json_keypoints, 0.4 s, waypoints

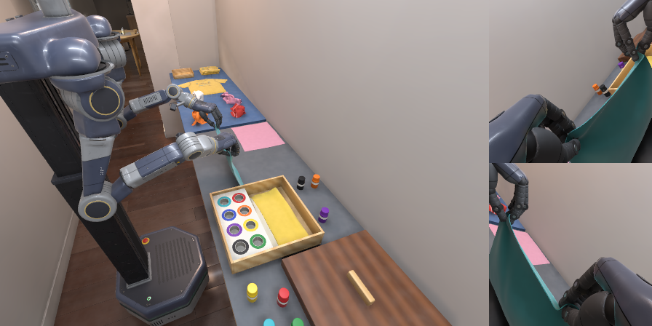R 430 -113 218, 37 22 -90, 77 47 43, 0, tips 12 39 123, 22 48 125, 3 47 125, -13 47 122, -27 49 109. L 439 108 218, 35 -26 -90, -72 54 -43, 0, tips 16 -44 123, 21 -58 126, 4 -53 125, -13 -50 122, -27 -52 109. Base. Camera 224 -819 750, 28 73 -63, 93 -37 -1
{"right": {"points": [386.4, -139.3, 326.4, 422.6, -117.5, 213.7, 438.0, -108.0, 222.2], "thumb": [12.2, 39.3, 122.6], "index": [21.5, 48.1, 124.9], "middle": [3.2, 47.2, 125.5], "ring": [-12.7, 46.9, 122.0], "little": [-27.5, 49.0, 109.4]}, "left": {"points": [397.8, 139.6, 326.0, 432.1, 113.6, 213.5, 446.6, 102.9, 222.2], "thumb": [16.0, -44.3, 122.6], "index": [20.6, -58.1, 125.8], "middle": [3.5, -53.4, 124.5], "ring": [-12.5, -50.0, 121.9], "little": [-27.5, -51.7, 109.3]}, "base": [0.0, 0.0, 0.000]}

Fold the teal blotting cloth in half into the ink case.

{"right": {"points": [414.2, -137.8, 379.4, 443.0, -119.2, 264.0, 458.6, -108.9, 271.2], "thumb": [19.6, 70.0, 106.3], "index": [18.2, 26.9, 113.9], "middle": [5.4, 36.0, 119.3], "ring": [-12.7, 47.2, 122.0], "little": [-27.5, 49.2, 109.3]}, "left": {"points": [425.5, 133.5, 378.9, 452.8, 112.2, 263.5, 467.4, 100.7, 270.9], "thumb": [17.3, -56.3, 117.5], "index": [20.0, -47.0, 121.9], "middle": [4.1, -48.8, 122.2], "ring": [-12.5, -50.4, 121.9], "little": [-27.4, -52.1, 109.3]}, "base": [-0.1, -0.1, 0.000]}
